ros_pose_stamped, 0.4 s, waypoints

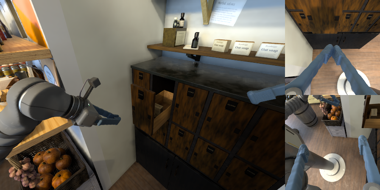R 246 -275 395, 32 71 -62, 85 -50 -14, 124. L 467 45 213, 42 -58 -70, -85 -52 -7, 0. Camera 110 -12 527, 86 -12 -50, -14 -99 0
right_pose: {position: {x: 0.2462, y: -0.2747, z: 0.3949}, orientation: {x: -0.797, y: -0.420, z: -0.342, w: 0.267}}
right_gripper: {position: 0.1240}
left_pose: {position: {x: 0.4667, y: 0.0451, z: 0.2126}, orientation: {x: 0.799, y: -0.461, z: 0.352, w: 0.158}}
left_gripper: {position: 0.0000}

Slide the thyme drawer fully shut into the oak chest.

right_pose: {position: {x: 0.2461, y: -0.2748, z: 0.3949}, orientation: {x: -0.797, y: -0.420, z: -0.342, w: 0.267}}
left_pose: {position: {x: 0.5692, y: -0.0318, z: 0.1287}, orientation: {x: 0.822, y: -0.415, z: 0.379, w: 0.092}}
left_gripper: {position: 0.0001}
